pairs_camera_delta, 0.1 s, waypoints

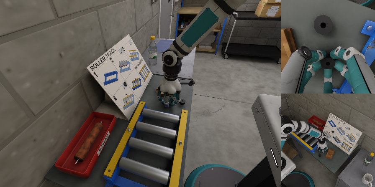R 142 44 735, 5 77 63, -83 38 -40, 24, tips 0 -20 146, 19 -6 146, 11 16 146, -12 16 146, -19 -7 146. Base. Camera 527, -5 -77 -63

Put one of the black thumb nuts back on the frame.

position x=-4 y=-43 z=-36 rotation rx=-0.2 ry=+0.3 rz=+0.1 grip=-15 thumb thumb_x=+0 thumb_y=+13 thumb_z=-7 index index_x=-19 index_y=+5 index_z=-11 middle middle_x=-10 middle_y=-14 middle_z=-10 ring ring_x=+11 ring_y=-16 ring_z=-11 little little_x=+18 little_y=+6 little_z=-11 | base forward=+0 left=+0 turn_left=+0.0
